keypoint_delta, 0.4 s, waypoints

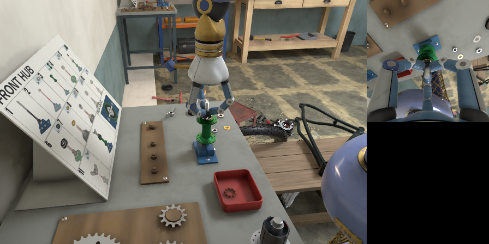R 54 327 567, 0 100 0, 71 0 71, 12, tips 0 -15 133, 11 6 131, -13 6 132. Base. Camera 451, -1 53 85, 100 1 0

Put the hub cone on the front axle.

R500500501491501505509501496t500499500i501500500m500500500 B500500500
